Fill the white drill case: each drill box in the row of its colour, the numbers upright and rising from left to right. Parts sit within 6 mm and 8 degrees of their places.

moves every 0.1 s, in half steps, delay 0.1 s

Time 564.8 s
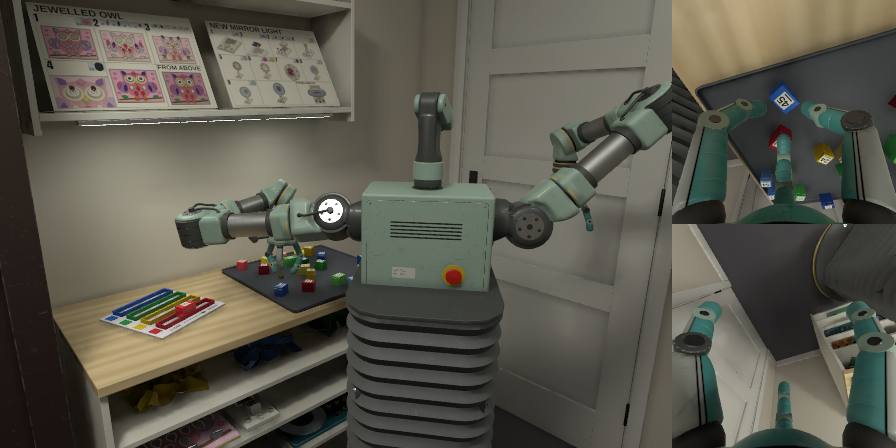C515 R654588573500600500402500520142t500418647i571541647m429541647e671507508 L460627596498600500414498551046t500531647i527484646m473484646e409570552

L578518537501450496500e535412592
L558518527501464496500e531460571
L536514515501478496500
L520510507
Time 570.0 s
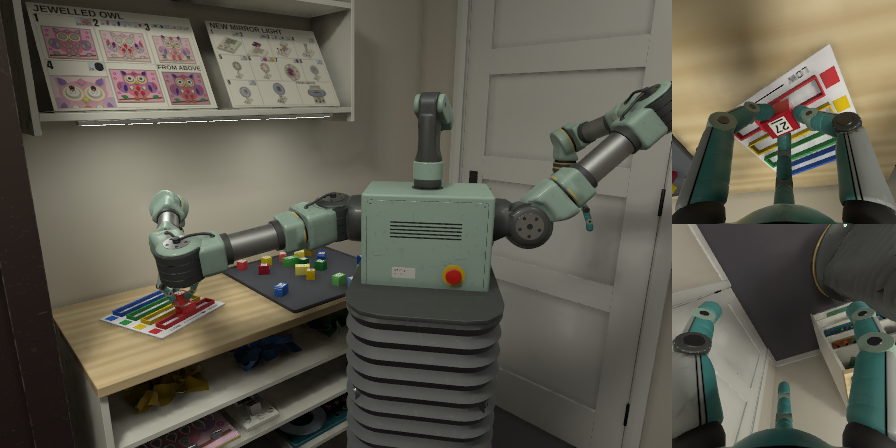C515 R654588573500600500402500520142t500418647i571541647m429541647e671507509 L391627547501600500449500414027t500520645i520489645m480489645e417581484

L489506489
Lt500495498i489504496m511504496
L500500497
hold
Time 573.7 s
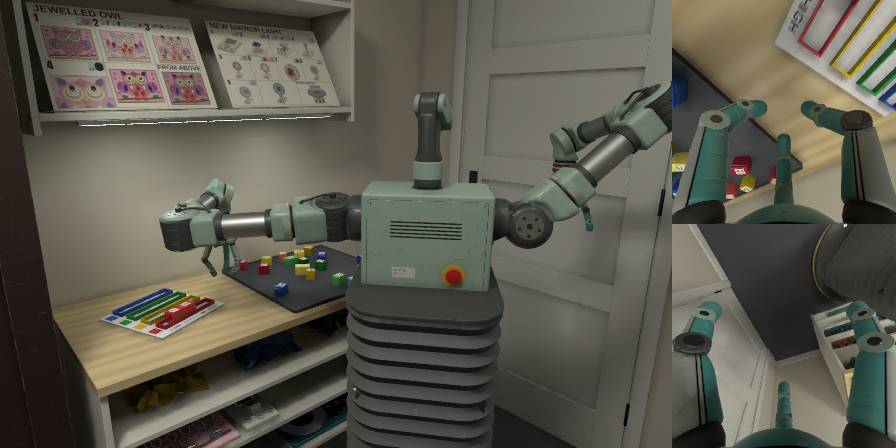C515 R654588573500600500402500520142t500418647i571541647m429541647e671507508 L415627602500600500412500453045t500531647i527485647m473484647e406574533

L581502660500550500500
L581504658502550501500
L575508645502546501500
L567512629503540500500
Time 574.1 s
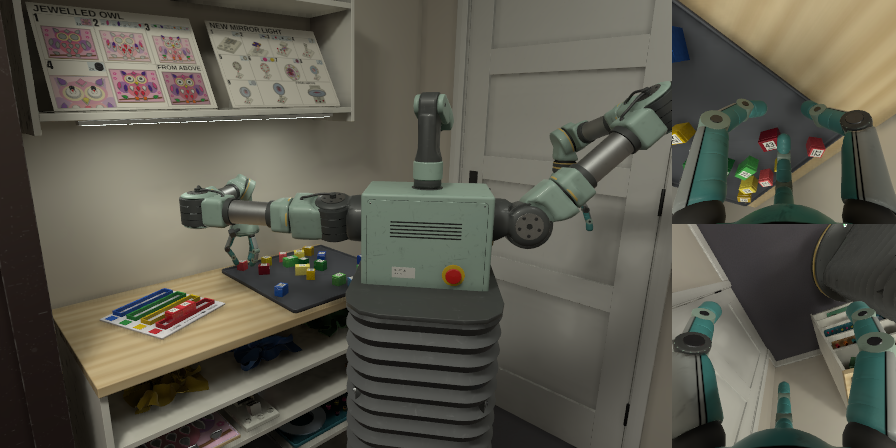C515 R654588573500600500402500520142t500418647i571541647m429541647e671507508 L427628627500600499403500478045t500531647i527485647m473484647e411567559

L553514601503532500500
L540514576503524500500e540486579
L525512547
L515508524502508501500
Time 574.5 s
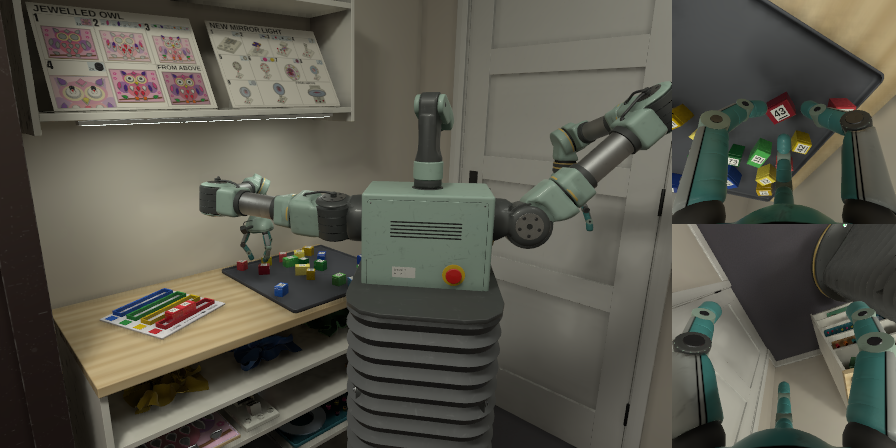C515 R654588573500600500402500520142t500418647i571541647m429541647e671507508 L435630641500600500400500493045t500531647i527485647m473484647e417565573

L506504509
L503502502
hold
hold
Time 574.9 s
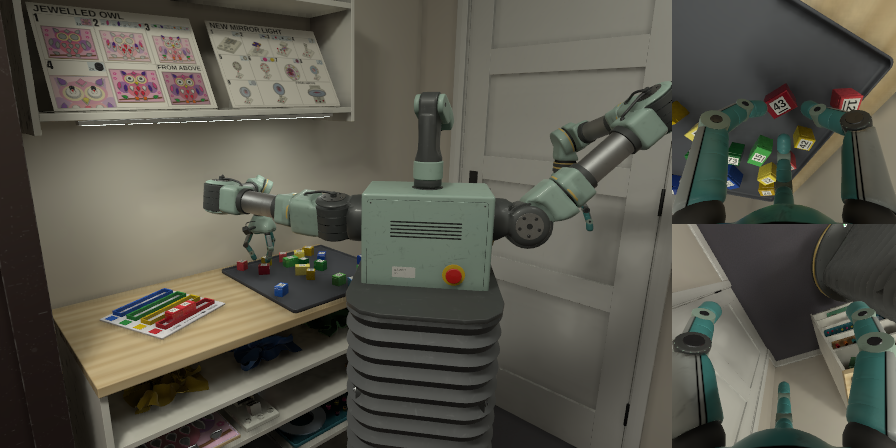C515 R654588573500600500402500520142t500418647i571541647m429541647e671507508 L435631642500600500400500494045t500531647i527485647m473484647e418565574

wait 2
L499502489500496500500
L499510482500492500500
L499518482
L500522487
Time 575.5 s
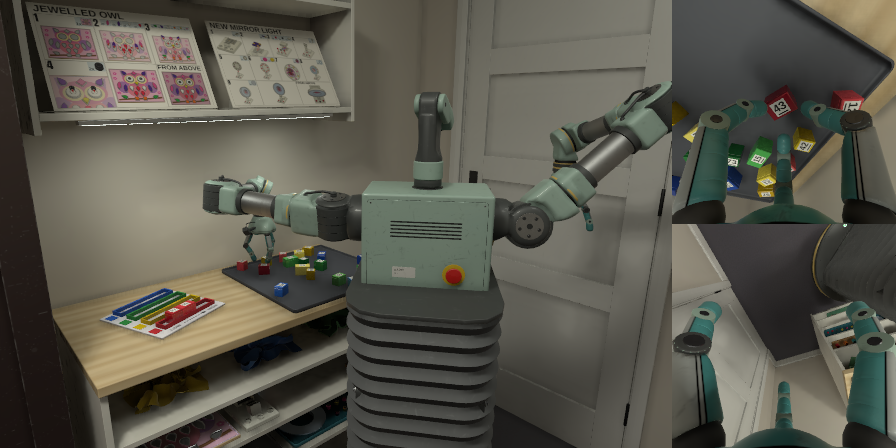C515 R654588573500600500402500520142t500418647i571541647m429541647e671507508 L435633641500600500400500492045t500531647i527485647m473484647e418566573

L499526494
L500528497t500495500i496502500m503502500
L500524497t500489500i490506500m510506500
L501518498t500496500i497501500m503502500
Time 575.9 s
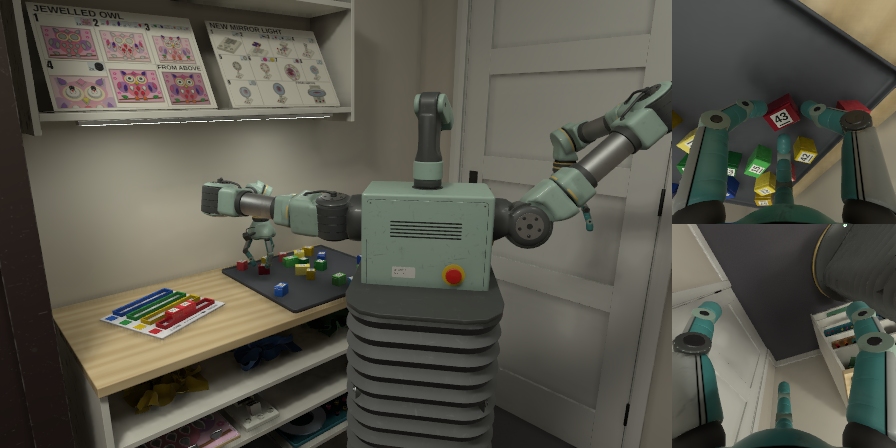C515 R654588573500600500402500520142t500418647i571541647m429541647e671507508 L435637640500600500400500491042t500528647i525486647m474485647e417567573

Lt500495498i493504497m506504498
Lt500492497i490506496m510506496
Lt500490496i488507495m512507495
Lt500492497
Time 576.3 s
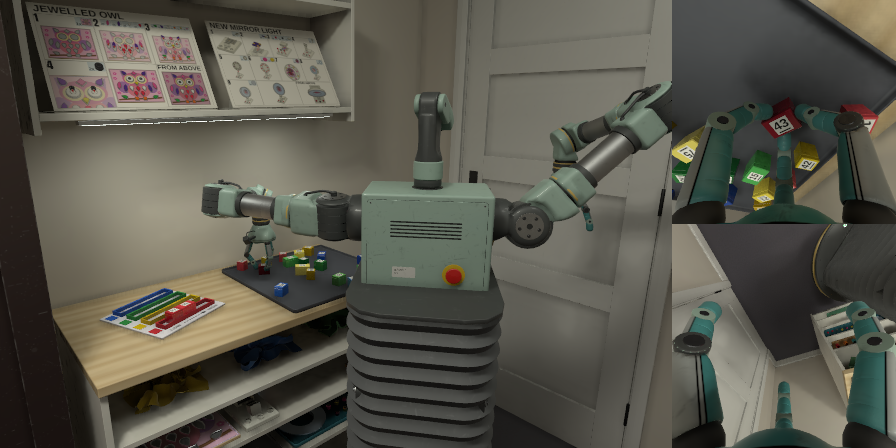C515 R654588573500600500402500520142t500418647i571541647m429541647e671507508 L435639640500600500400500491029t500522646i520489646m479489646e418567573

hold
Lm510505496
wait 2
L500476497
L499452494
L493424482500510500500
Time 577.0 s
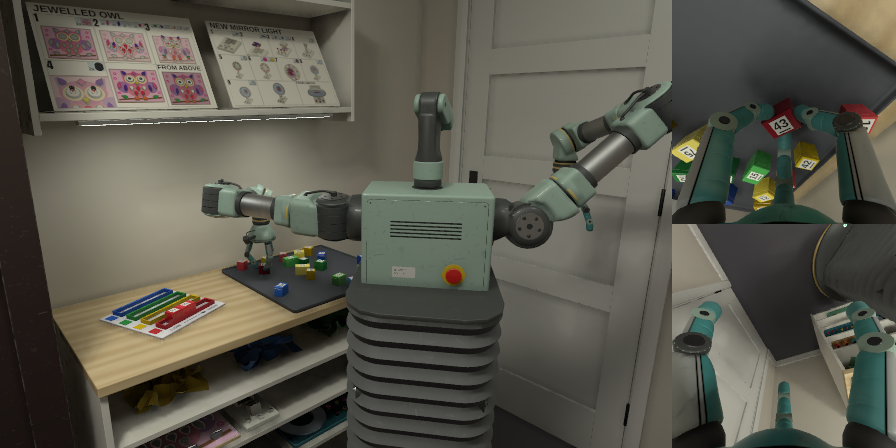C515 R654588573500600500402500520142t500418647i571541647m429541647e671507508 L435637640500600500400500491028t500521646i520489646m480489646e417567573

L485410463500528500500
L464420425500562500500
L446442386500596500500
L431466357500620500500
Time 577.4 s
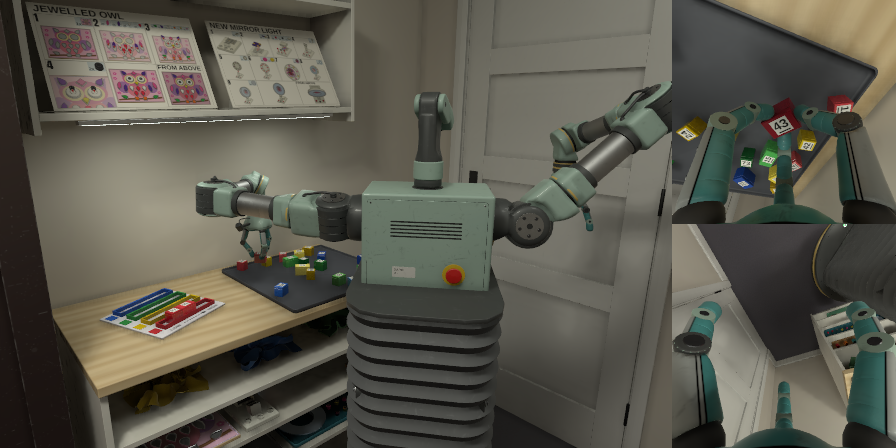C515 R654588573500600500402500520142t500418647i571541647m429541647e671507508 L430625632500600500401500516028t500521646i519489646m480489646e413566563

L426482343500632500500
L424492339500638500500e465538342
L424496336500642500500i489505496m511505496e475512335
L421498334499646502500e486488331
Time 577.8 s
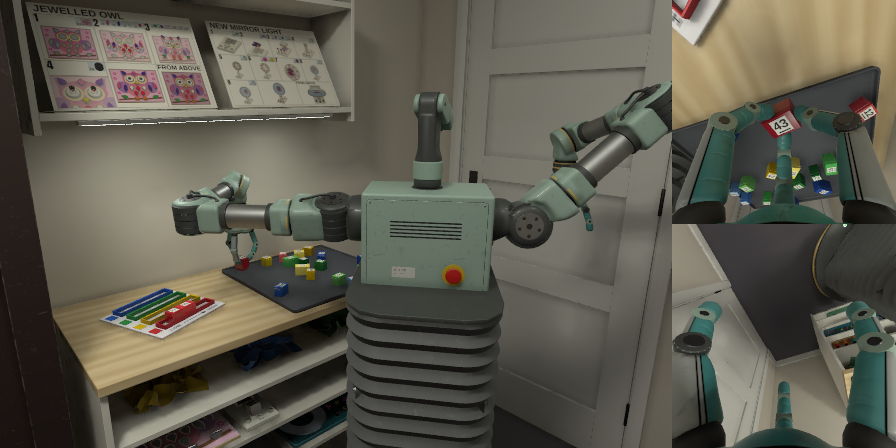C515 R654588573500600500402500520142t500418647i571541647m429541647e671507508 L420623611501600501429500570028t500521646i520489646m480489646e407571545

L418500331499646502500e498476328
L421502336500642503500e514470337
L427508349502632501500e521472350
L438512370500612500500e525472375
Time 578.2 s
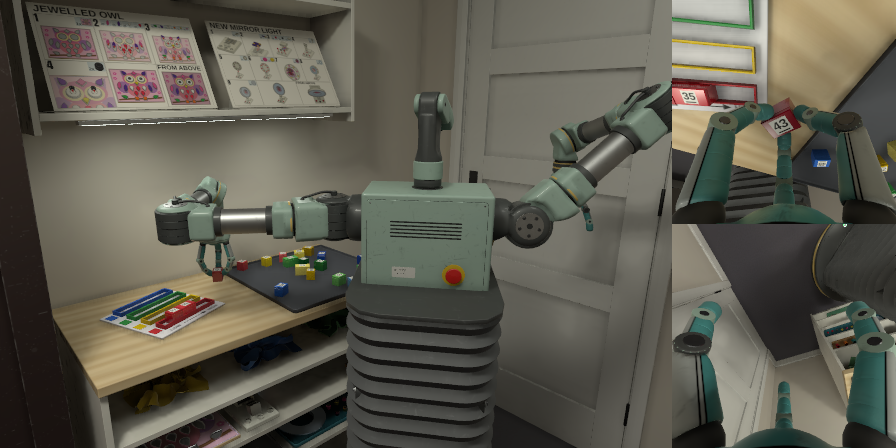C515 R654588573500600500402500520142t500418647i571541647m429541647e671507508 L407624585501600501497499600028t500521646i519489646m480489646e406569518

L454516399500588500500e522478411
L468516430499562502500e517488442
L480514457499538502500i488505495e510496467
L490510477e505500484
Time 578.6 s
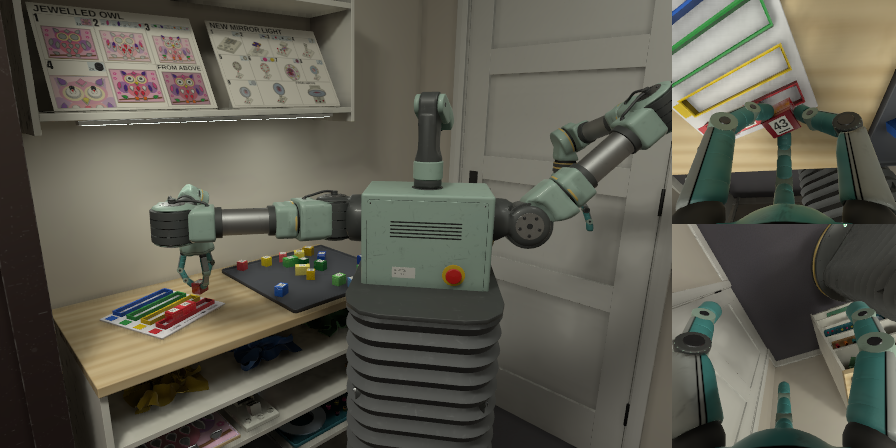C515 R654588573500600500402500520142t500418647i571541647m429541647e671507508 L400627570501600500543499590028t500521646i519489646m480489646e409566501

L496506489500508500500e502500494
L499504494e501496498
Le500500500
hold
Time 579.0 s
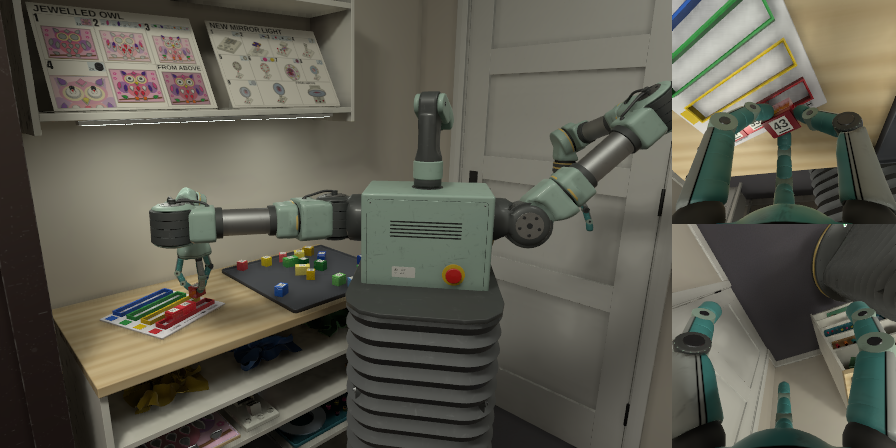C515 R654588573500600500402500520142t500418647i571541647m429541647e671507509 L399628568501600500548500588028t500521646i519489646m480489646e410566499

hold
hold
hold
hold
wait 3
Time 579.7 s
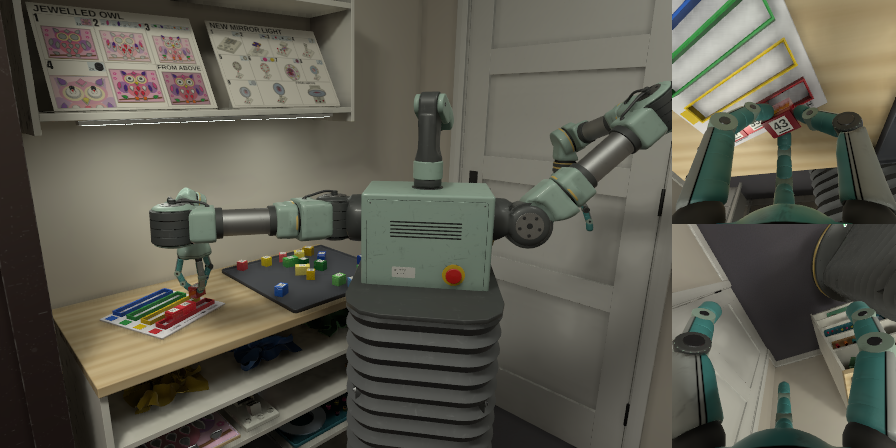C515 R654588573500600500402500520142t500418647i571541647m429541647e671507508 L399628568501600500548500588028t500521646i519489646m480489646e410566499

L503496500
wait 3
L501508498499502502500
L502518497496502502500
L502528497
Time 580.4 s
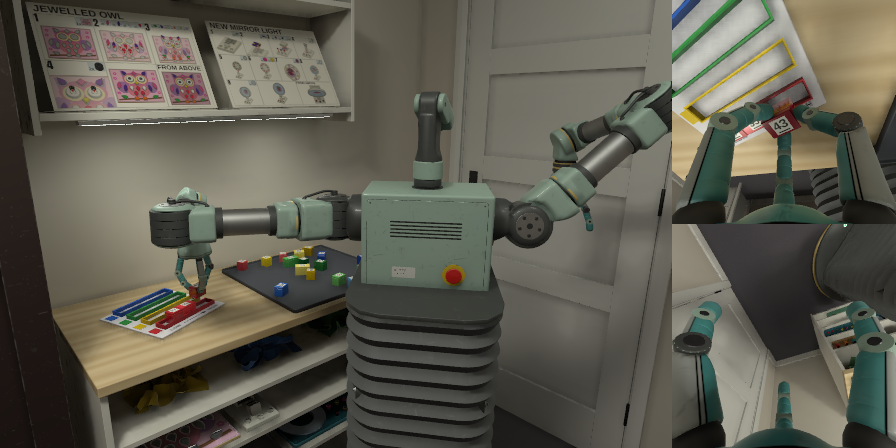C515 R654588573500600500402500520142t500418647i571541647m429541647e671507508 L399628568501600500548500588028t500521646i519489646m480489646e410566499

L501534496t500494498m512504495
L499534494499500502500
L499532494
L499524494
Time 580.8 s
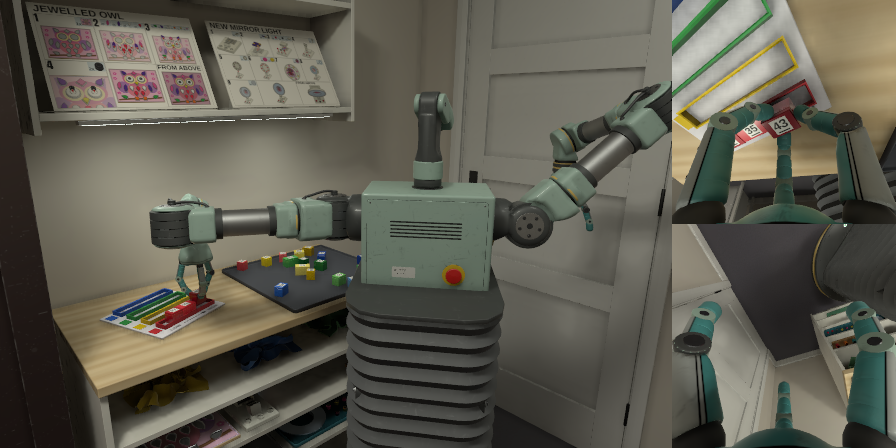C515 R654588573500600500402500520142t500418647i571541647m429541647e671507508 L399634568500600498548502588028t500521646i519489646m480489646e409567500

L501518496
L500510497
hold
hold
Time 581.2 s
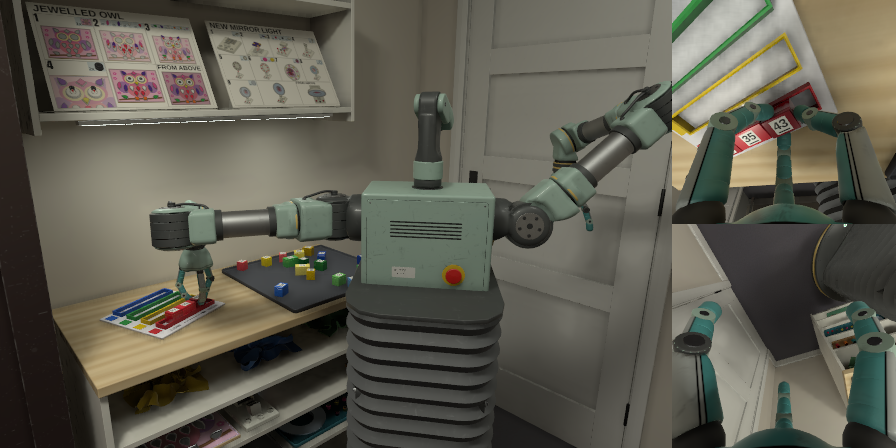C515 R654588573500600500402500520142t500418647i571541647m429541647e671507508 L399638568499600498548502587028t500521646i519489646m480489646e409568500

L501498498
Lt500495498i489504495m510504496
Lt500497499i491503496m508503497
hold
hold
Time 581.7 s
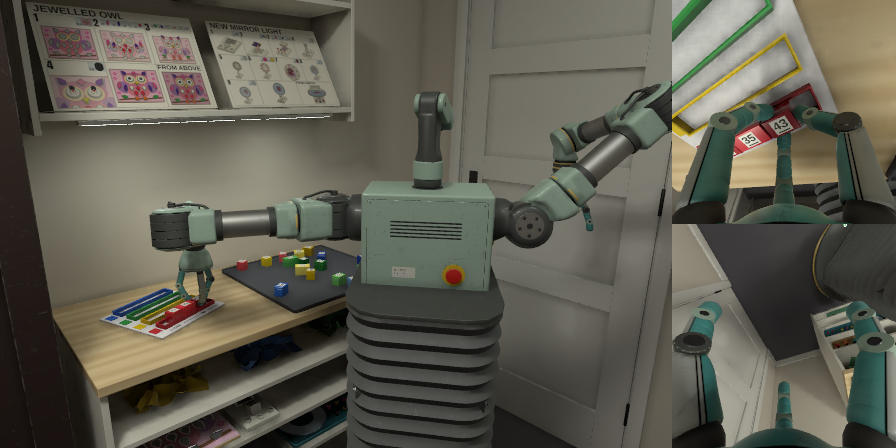C515 R654588573500600500402500520142t500418647i571541647m429541647e671507508 L399638568499600498548502588028t500521646i519489646m480489646e409568500

Lt500498499i495502498m504501498
Lt500499500i500500501m501500500
L500494497t500501500i501499500m499499500
L500490497t500503500i502499500m498499500
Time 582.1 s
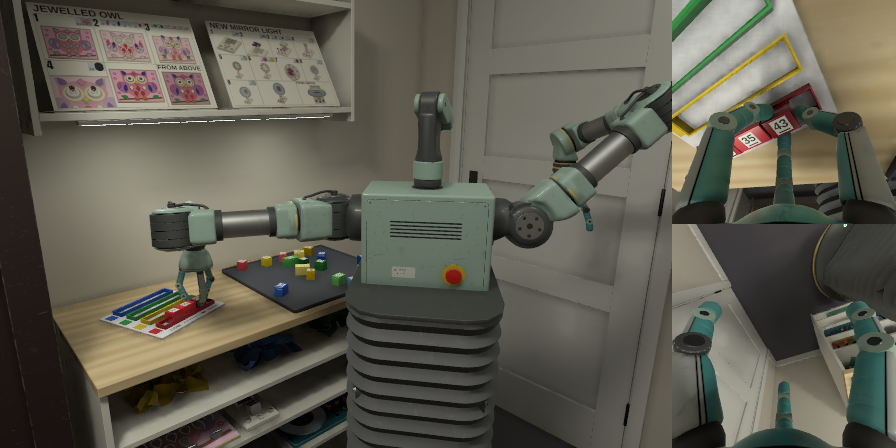C515 R654588573500600500402500520142t500418647i571541647m429541647e671507508 L399638568499600498548502587030t500522646i520489646m479488646e409568500

L500476497t500504500i503498500m497498500
L507458500t500500499i499500500m501500500e501488498
L533448513500502500500t500505500i504497500m496497500e498490506
L567446528500504500500t500506500i504498500
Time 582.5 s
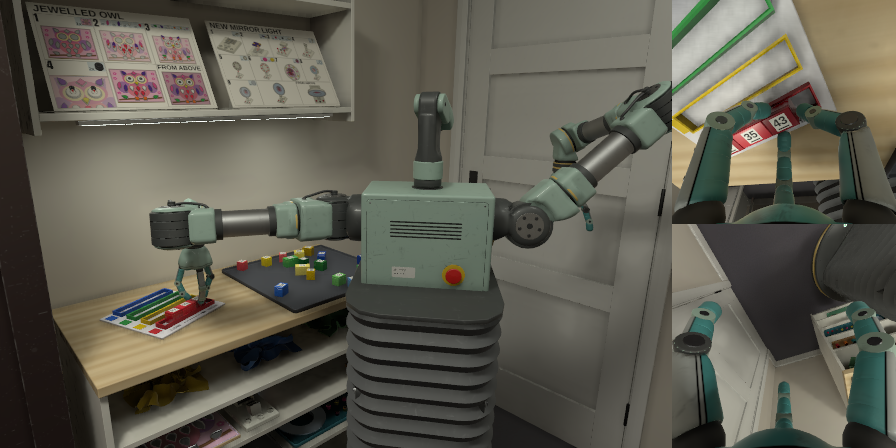C515 R654588573500600500402500520142t500418647i571541647m429541647e671507508 L399635568499600498548502588035t500525646i522487647m477487646e410567500

L608454547500508500500t500506501
L637466562500510500500i503499500
L658478570501512498500e479510590
L665484574501512498500e478520611
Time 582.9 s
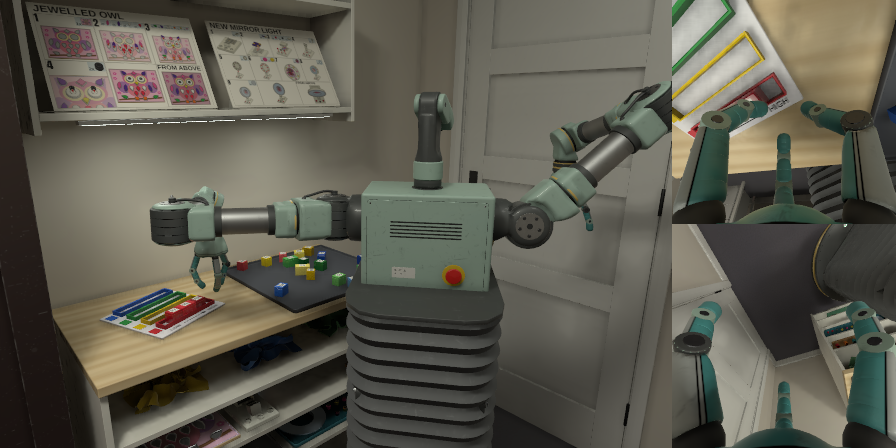C515 R654588573500600500402500520142t500418647i571541647m429541647e671507508 L412628574499600498551502586044t500530647i526485647m474485646e408566505

L670488574501512498500
L670490574501512498500
L670494574501512498500
L671496573501512498500
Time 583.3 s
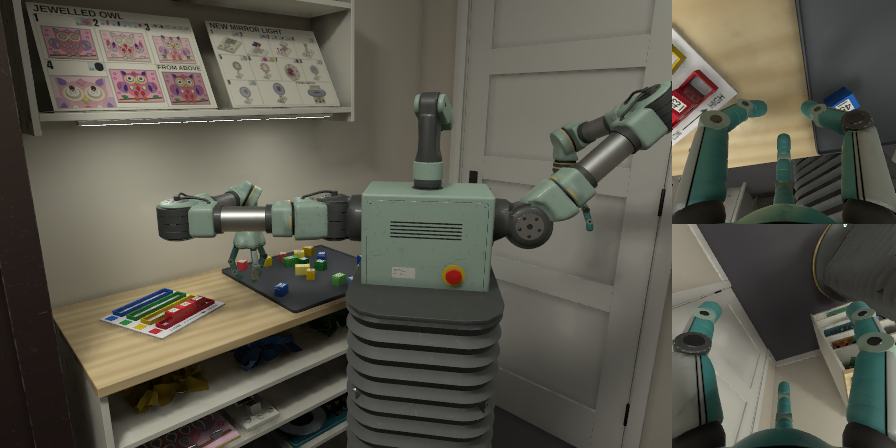C515 R654588573500600500402500520142t500418647i571541647m429541647e671507508 L441626587499600499557502582045t500531647i527485647m474484646e405568531

L671500573501512498500
L673502574501512498500
Re499500504 L671504576501512498500e574502703
L668506573501512498500e592502696
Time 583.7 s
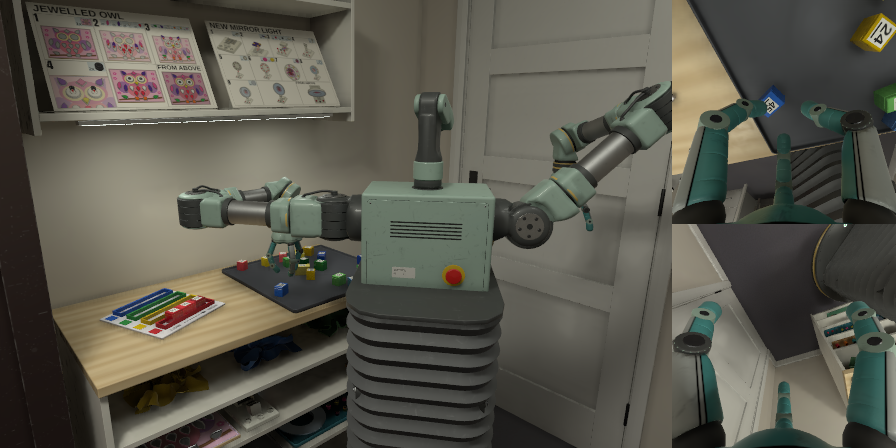C515 R654588573500600500402500520142t500418647i571541647m429541647e671507508 L467627599499600499562501578045t500531647i527485647m474484646e412569562

L657510567501510498500
L639512558501508498500
L609514545501506498500
L580514534502506497500
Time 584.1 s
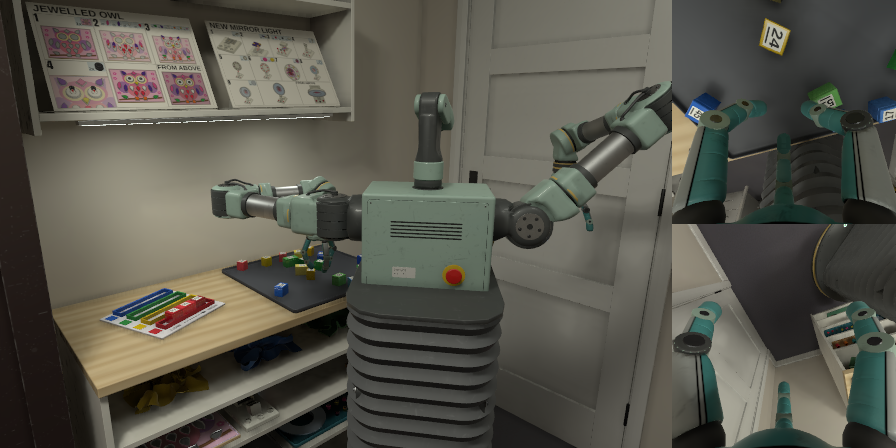C515 R654588573500600500402500520142t500418647i571541647m429541647e671507508 L491629610499600499566501575045t500531647i527485647m474484646e427570587

L550514520
L527510511
L512506504
hold
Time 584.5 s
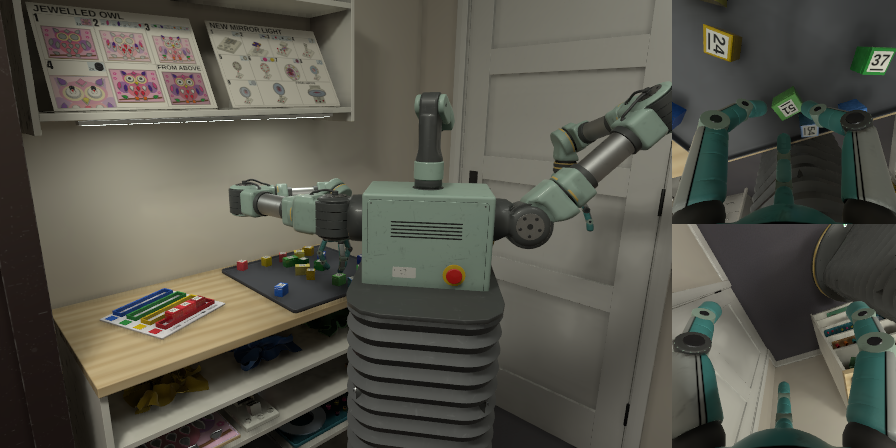C515 R654588573500600500402500520142t500418647i571541647m429541647e671507508 L499631613500600500568500573045t500531647i527485647m474484646e432571592

hold
L501500498
hold
hold
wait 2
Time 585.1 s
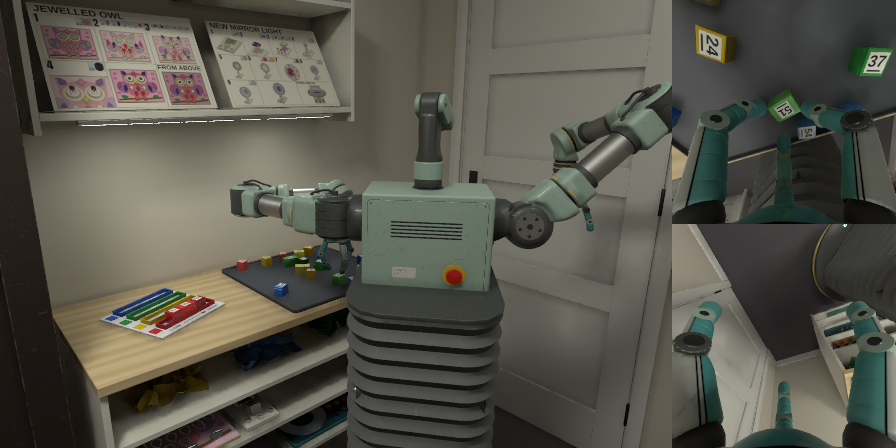C515 R654588573500600500402500520142t500418647i571541647m429541647e671507508 L500631613501600500568500573045t500531647i527485647m474484646e433571592

L497498498
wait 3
L500498497
hold
hold
L503504500500496500500
L506510502499492502500
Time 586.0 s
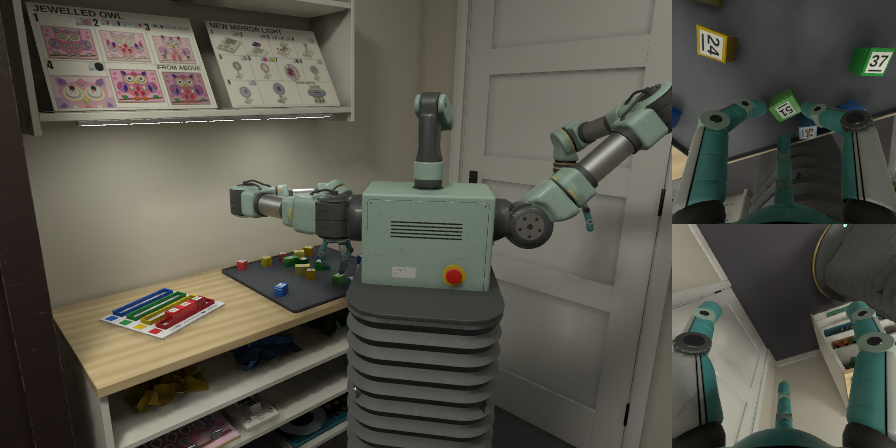C515 R654588573500600500402500520142t500418647i571541647m429541647e671507508 L500631613501600500568500573045t500531647i527485647m474484646e432571592

L506518502
L504522501
L500526500
L498528499503498500500t500496500i496502500m503502500
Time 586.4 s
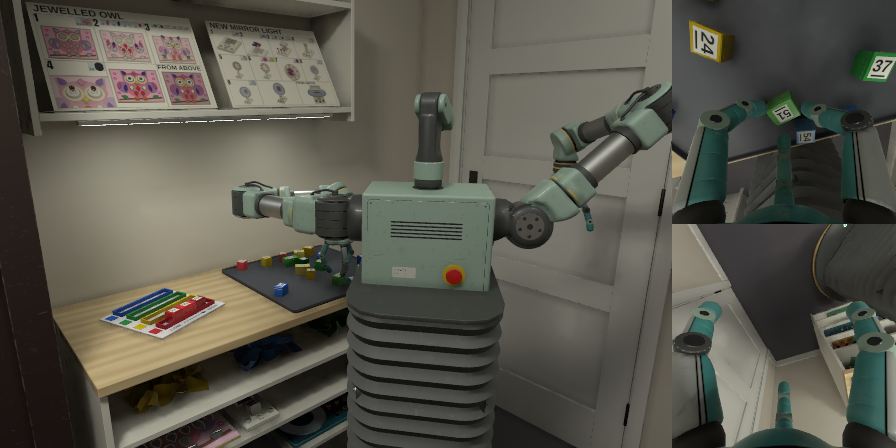C515 R654588573500600500402500520142t500418647i571541647m429541647e671507508 L500634614500600499566501575045t500531647i527485647m474484646e433573593

L498526499t500488500i490506500m510506500
L500518497t500497499i496502499m504502499
L500510497500500500500t500498500i498501500m502501500
Lt500499499i498501499m501501499
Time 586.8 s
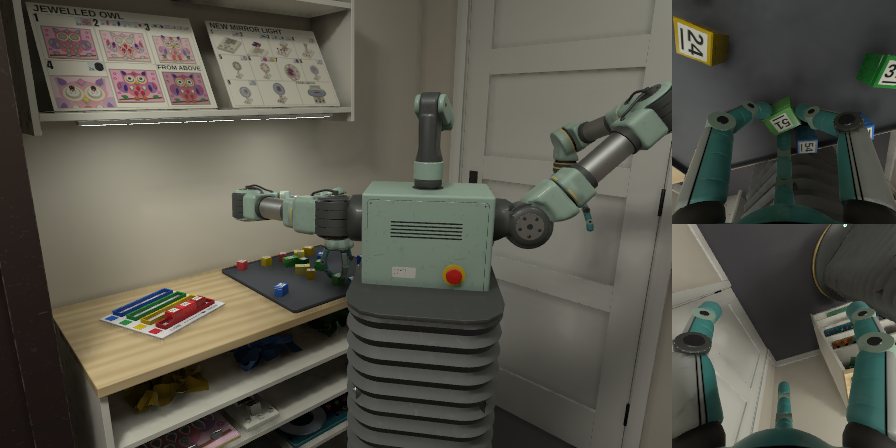C515 R654588573500600500402500520142t500418647i571541647m429541647e671507508 L500638614500600500565500576033t500524646i521488647m479488646e433575593

Lt500493499i493504498m506504498
Lt500491497i489506496m510506496
Lt500491497i488506495m512506495
hold
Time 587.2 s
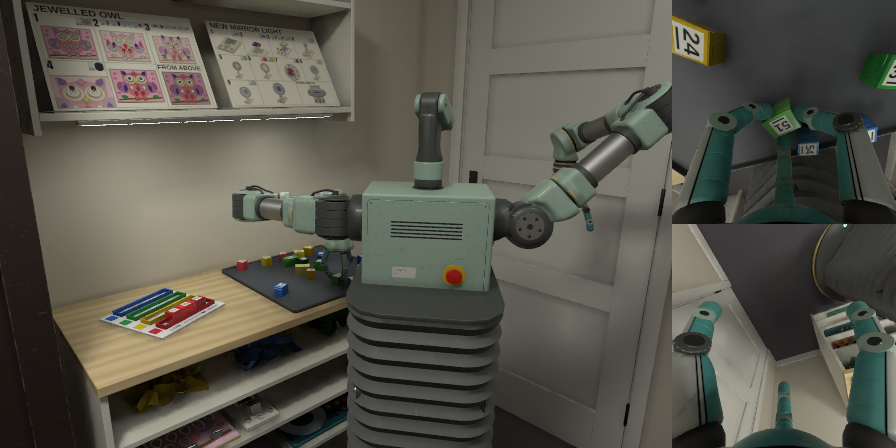C515 R654588573500600500402500520142t500418647i571541647m429541647e671507508 L500639614500600500565500576028t500521646i520489646m480489646e433575593

hold
L500476500
L498454499m511506496
L492422497500494500500
L479406491500484500500
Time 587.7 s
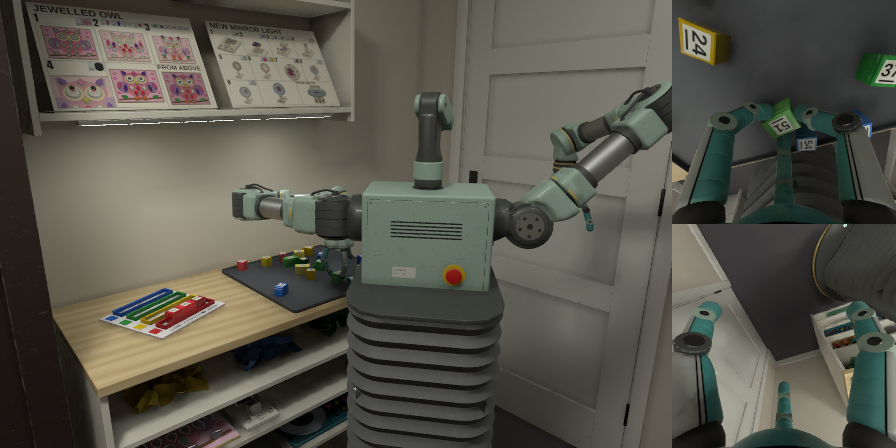C515 R654588573500600500402500520142t500418647i571541647m429541647e671507508 L500635614500600500565500576028t500521646i520489646m480489646e433574593

L435414480500450500500
L388436465500414500500
L348462455500386500500
L329478447500372500500
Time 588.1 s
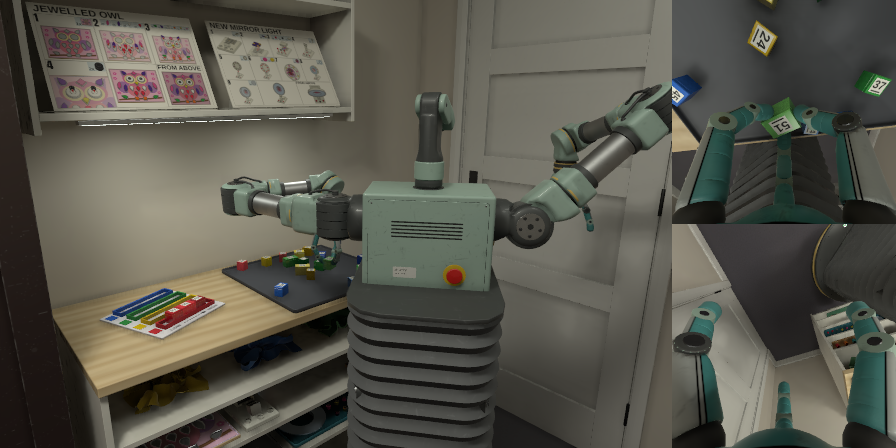C515 R655588573500600500402500520142t500418647i571541647m429541647e671507508 L487623610500600500534500594028t500521646i520489646m480489646e423569581

L322488447500366500500
L322492447500364500500
L322494447500364500500
L323496448499364502500
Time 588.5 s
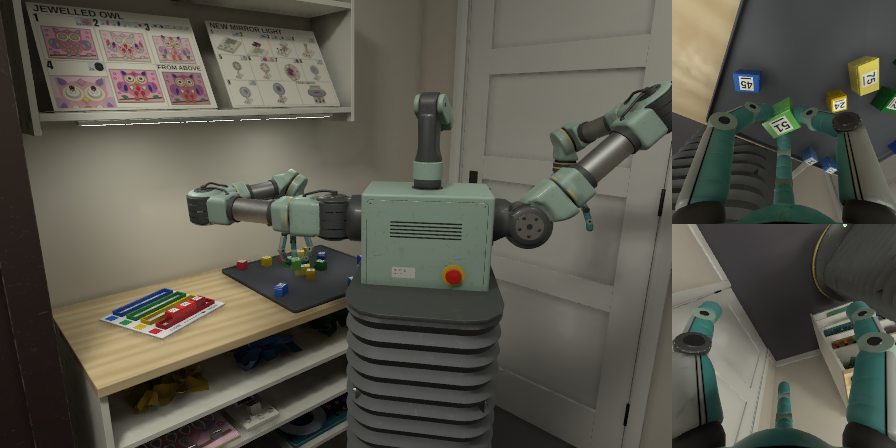C515 R654588573500600500402500520142t500418647i571541647m429541647e671507508 L459621603501600500463500593028t500521646i520489646m480489646e409568553

L323498445499364502500e471498347
L323498445499364502500e483504364
L323500445499364502500e491510377
L322502447500364500500e499510396
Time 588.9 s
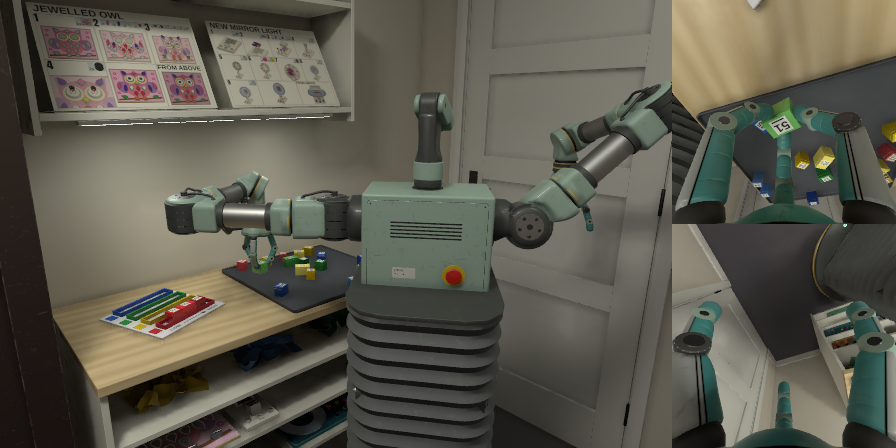C515 R654588573500600500402500520142t500418647i571541647m429541647e671507508 L432621595500600500410500544028t500521646i520489646m480489646e405568530

L322504447499364502500e503508414
L323506445499364502500e508510430
L323508445499364502500e505510451
L327510446500368503500m512505495e504516468
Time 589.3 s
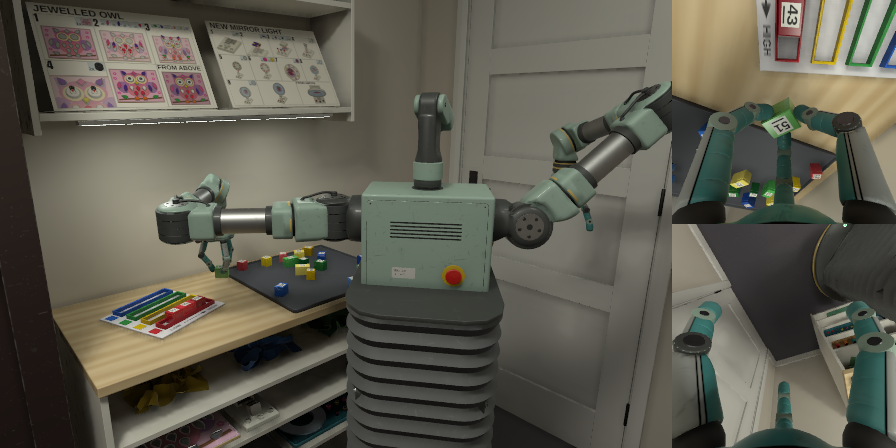C515 R654588573500600500402500520142t500418647i571541647m429541647e671507508 L407622589501600500402501482028t500521646i520489646m480489646e406569520

L339514450500376503500
L357514456500390503500
L387516464499414502500
L417514474499436502500
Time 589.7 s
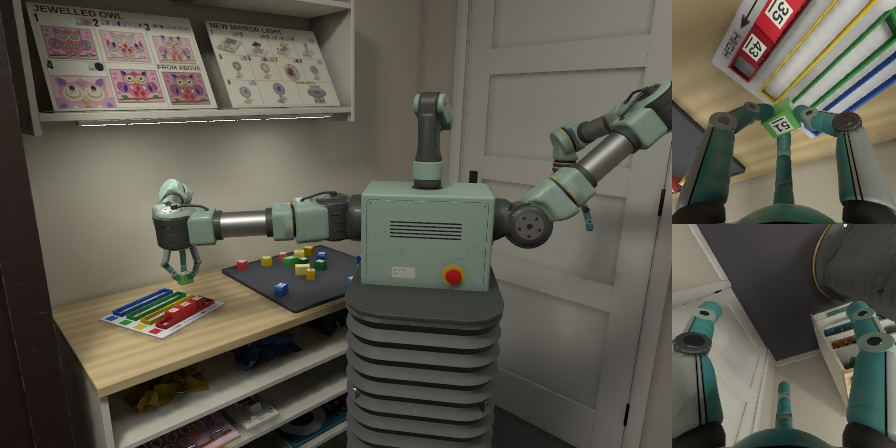C515 R654588573500600500402500520142t500418647i571541647m429541647e671507508 L380625581501600500437500422028t500521646i520489646m481489646e406572516

L451512482499460502500
L473508489500478503500
L488504493500490503500
L495502496
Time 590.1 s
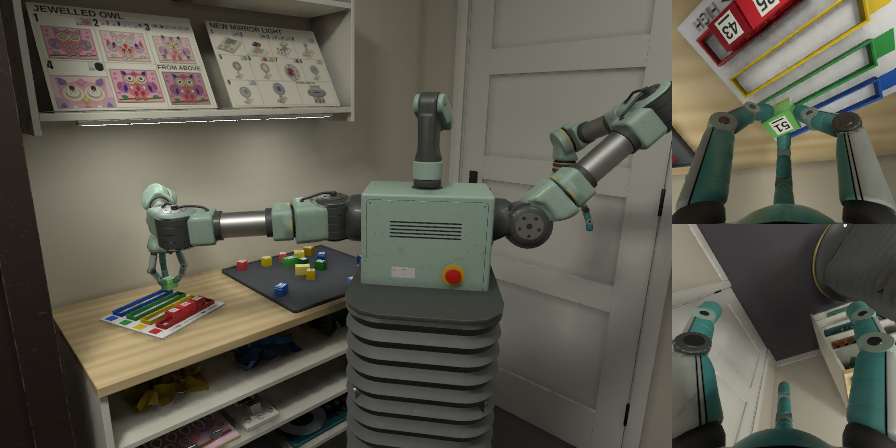C515 R654588573500600500402500520142t500418647i571541647m429541647e671507508 L374627579500600499452500412028t500521646i520489646m481489646e406572517

hold
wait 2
L501496498
hold
hold
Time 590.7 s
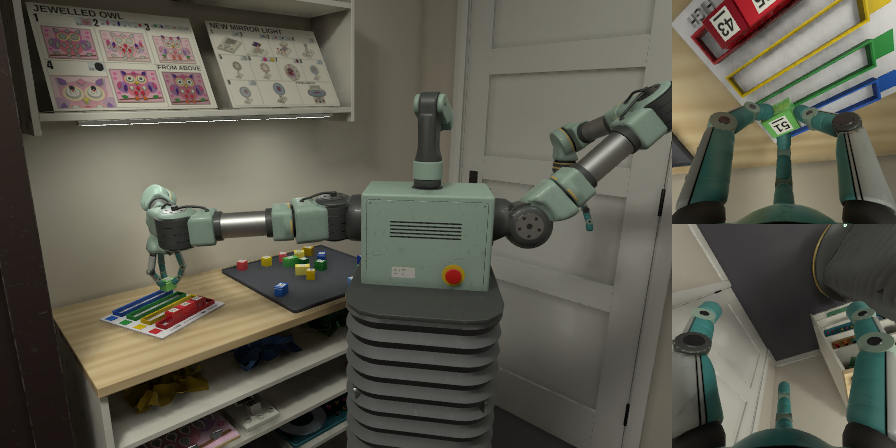C515 R654588573500600500402500520142t500418647i571541647m429541647e671507508 L373628579500600499453499412028t500521646i520489646m481489646e406572517

hold
hold
L503496500
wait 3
L502496497
hold
hold
L501510496503498500500
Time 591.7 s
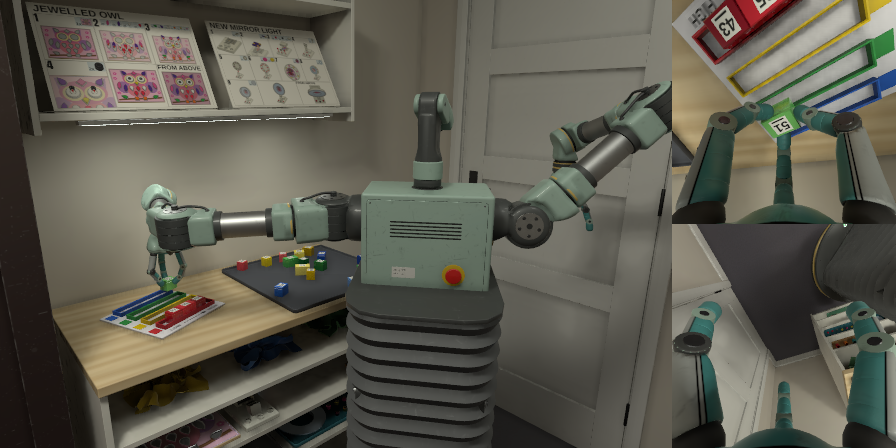C515 R654588573500600500402500520142t500418647i571541647m429541647e671507508 L374628579500600499453499412028t500521646i520489646m481489646e406572517

L500522497
L500532497504498501500i488504496
L500534497
L501534498e501522498
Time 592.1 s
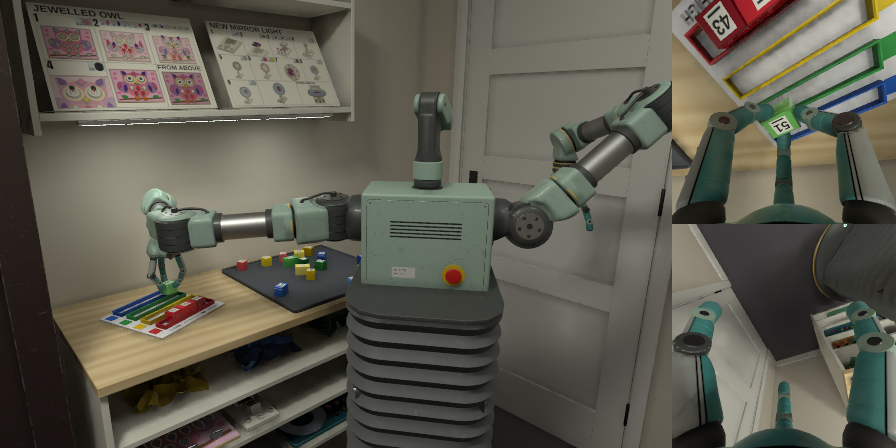C515 R654588573500600500402500520142t500418647i571541647m429541647e671507508 L373632579500600501453501412028t500521646i520489646m480489646e406574516

L502530497e500524503
L501524498e500518503
L501518498
hold
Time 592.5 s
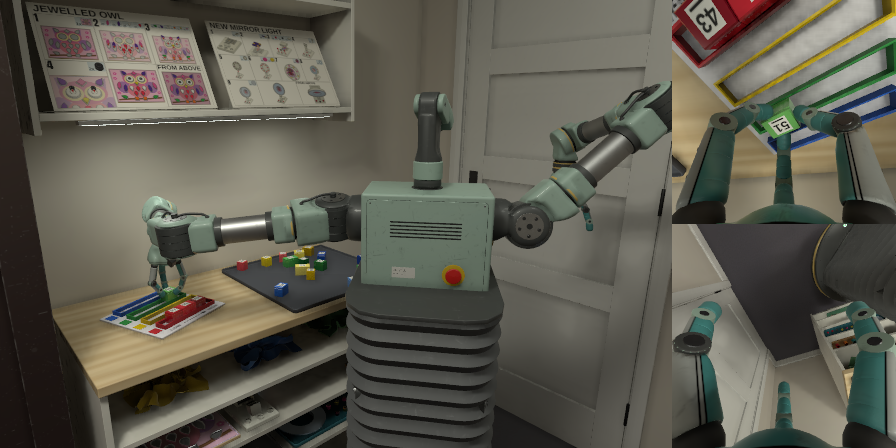C515 R654588573500600500402500520142t500418647i571541647m429541647e671507508 L373636579500600501453501412028t500521646i520488647m480489646e406577516

L501504498
hold
hold
L502498497
hold
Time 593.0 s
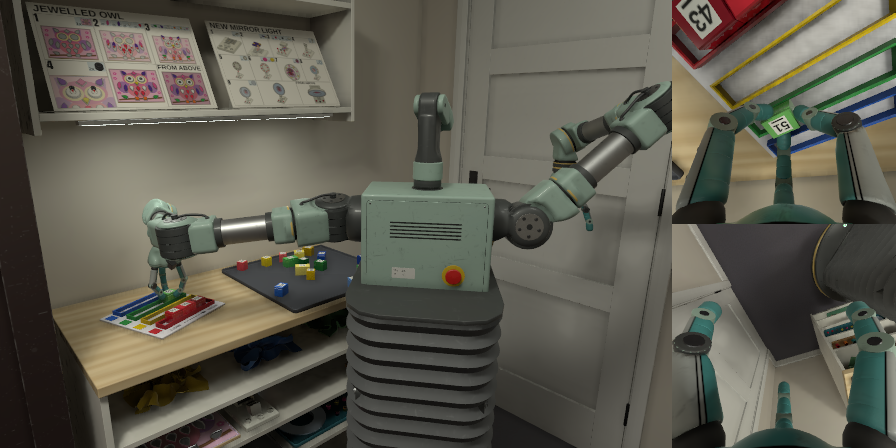C515 R654588573500600500402500520142t500418647i571541647m429541647e671507508 L373638579500600501453501411028t500521646i520488647m480489646e406578516

hold
hold
L501496498t500496499i492503497m508503497
Lt500499500i497501499m503501499
L501494498t500501500i501500500m499500500
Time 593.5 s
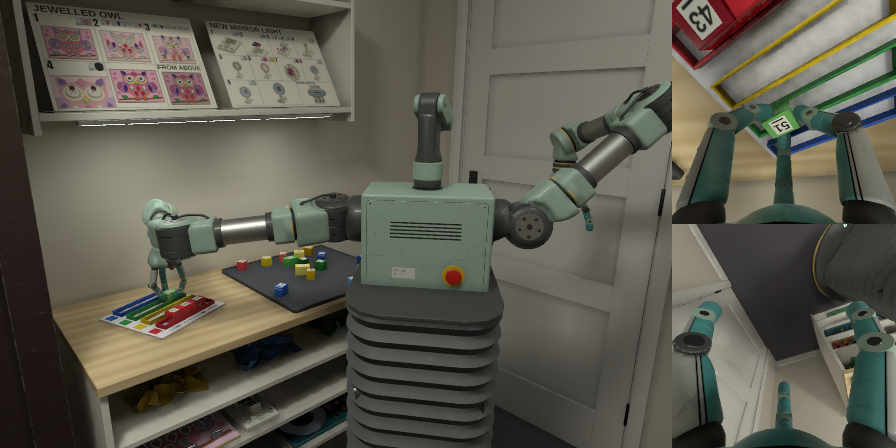C515 R654588573500600500402500520142t500418647i571541647m429541647e671507508 L373638579500600501453501411029t500521646i520488647m480488646e406578516

L501490498t500502500i502499500m498499500
L501474498t500503500i503498500m498498500
L506458499500502500500t500500499i499500500m501500500
L533448510500506500500t500504500i503498500m497498500
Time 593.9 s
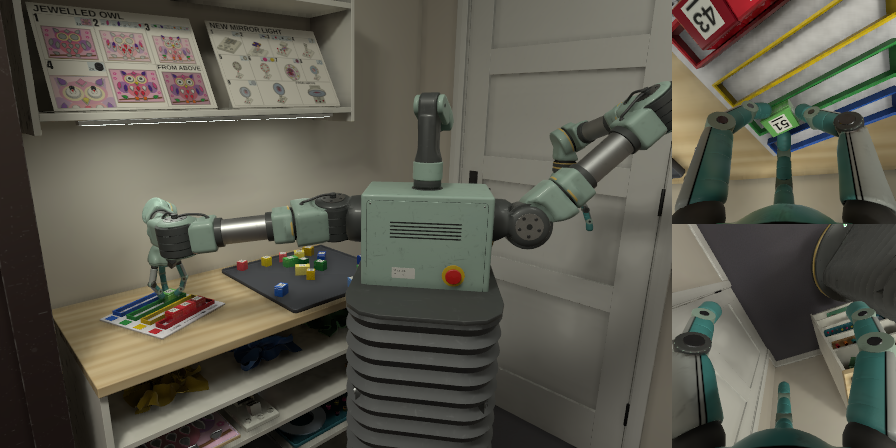C515 R654588573500600500402500520142t500418647i571541647m429541647e671507508 L373636579500600501453501412034t500524646i522487647m478487646e406577516

L570450523500512500500t500506500i505497500m496498500
L612458541500518500500t500507501m495498500e499494504
L643468554500524500500e498498516
L662476561500528500500m498499500e497504530
